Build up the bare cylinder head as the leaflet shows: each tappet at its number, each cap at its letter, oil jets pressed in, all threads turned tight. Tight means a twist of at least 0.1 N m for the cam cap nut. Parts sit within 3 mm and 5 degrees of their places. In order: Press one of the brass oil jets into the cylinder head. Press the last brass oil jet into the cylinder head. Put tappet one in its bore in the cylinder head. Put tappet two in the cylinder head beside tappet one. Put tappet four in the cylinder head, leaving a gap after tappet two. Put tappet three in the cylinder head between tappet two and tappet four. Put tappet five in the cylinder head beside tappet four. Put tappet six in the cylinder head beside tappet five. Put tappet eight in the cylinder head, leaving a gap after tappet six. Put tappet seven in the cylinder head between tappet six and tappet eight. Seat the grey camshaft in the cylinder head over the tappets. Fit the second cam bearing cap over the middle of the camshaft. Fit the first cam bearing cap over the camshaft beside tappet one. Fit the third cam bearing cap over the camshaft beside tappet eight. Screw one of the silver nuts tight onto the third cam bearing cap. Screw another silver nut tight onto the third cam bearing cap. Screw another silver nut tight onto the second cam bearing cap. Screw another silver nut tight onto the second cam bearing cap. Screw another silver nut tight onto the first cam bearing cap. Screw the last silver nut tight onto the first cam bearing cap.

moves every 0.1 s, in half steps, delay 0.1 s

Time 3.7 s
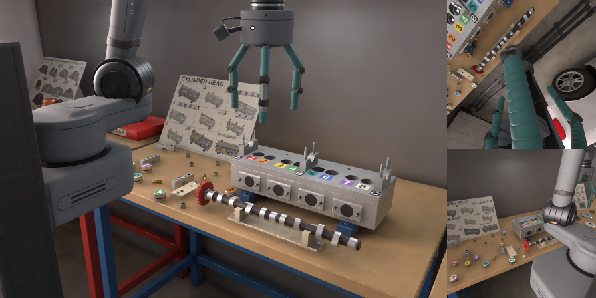C519 R524548447500600501581501441128e467462455

hold
hold
hold
R498500506500500500460
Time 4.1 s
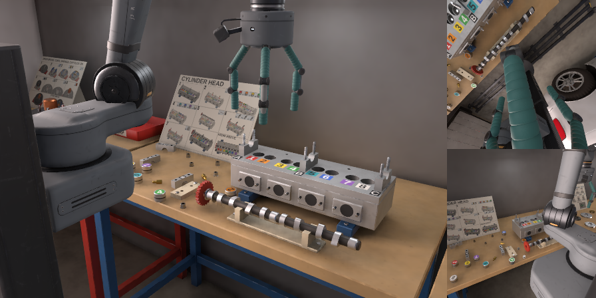C519 R524548447500600501581501441128e467464455

R489498528500504500460
R480498554500508500460
R471514583498512499460
R466534605498514499460
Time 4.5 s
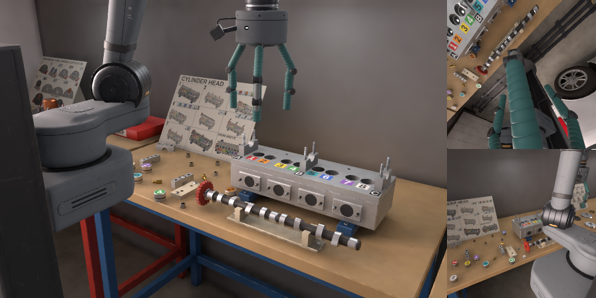C519 R521548455500600501578501437113e464464457

R465550609500514497460
R464562606500516497460
R465566602500516497460
R464570604501516498460
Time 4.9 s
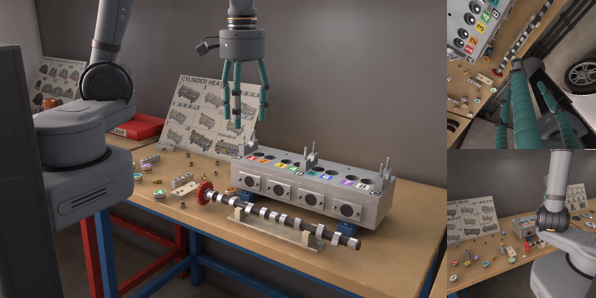C519 R513560478501600499570499429077e459465464

R465572602501514498460
R467572601501514498464
R468572599500516497500
R467574601500516497500
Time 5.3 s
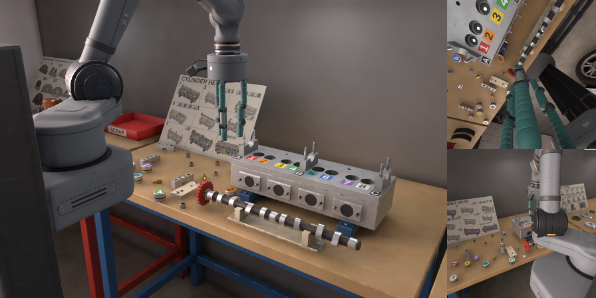C519 R505575500501600497561497421041e461469476

R467576601503516497500
R467576601503516497500
R468574599501514498500
R468574599501514498500
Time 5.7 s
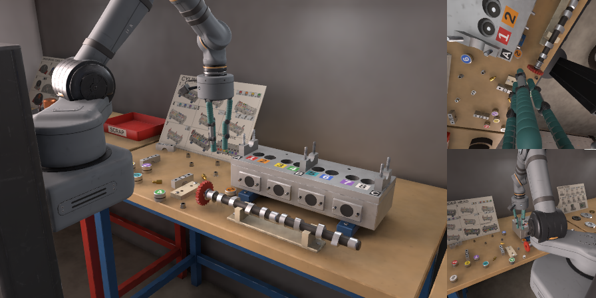C519 R497592521501600495551495414027e463478492

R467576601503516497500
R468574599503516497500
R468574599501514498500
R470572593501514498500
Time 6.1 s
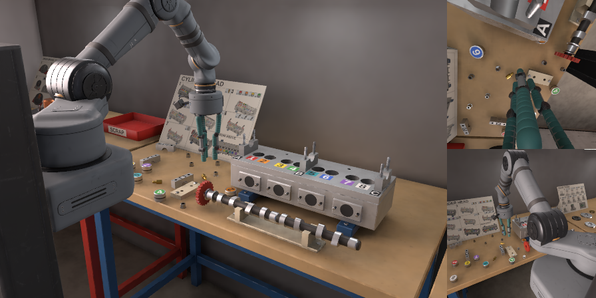C519 R489608542502600494541494409027e462493509

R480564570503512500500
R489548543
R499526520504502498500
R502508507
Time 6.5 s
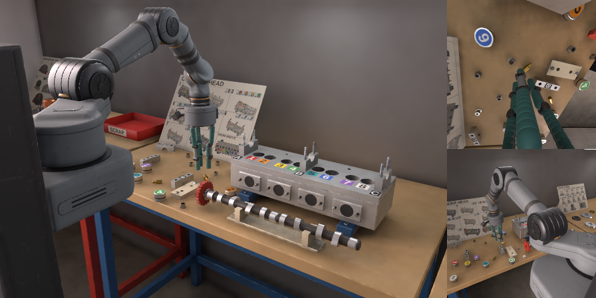C519 R485620555501600493534493406027e461508520

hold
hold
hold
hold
